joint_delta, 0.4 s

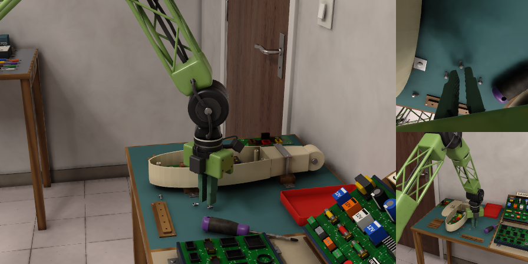R joints 13 44 107 0 29 131, 815 -176 816, 0 0 -100, 58 -81 0, 12. Torso joints 594. Base. Camera 583 -1248 1414, 18 92 -36, 98 -19 0

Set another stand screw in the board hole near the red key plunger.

R500509502501488587500 B500500500
